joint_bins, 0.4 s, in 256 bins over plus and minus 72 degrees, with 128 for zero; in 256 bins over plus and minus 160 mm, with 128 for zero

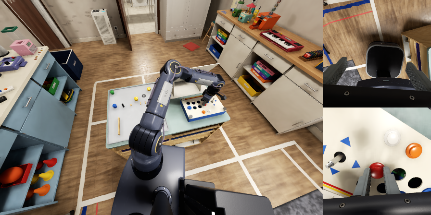R joints 106 54 -54 70 62 70 52, -294 -600 71, 0 -1 -100, 58 82 0, 23. L joints -23 17 2 86 -19 86 28, 425 132 376, 0 0 -100, 0 -100 0, 110. Torso joints 473. Base. Head -83 57. Camera -20 -70 754, 7 -55 -83, -99 -12 0

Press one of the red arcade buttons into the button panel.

128 126 127 129 127 129 128 1 128 128 128 128 128 128 128 255 128 128 128 128 128 128
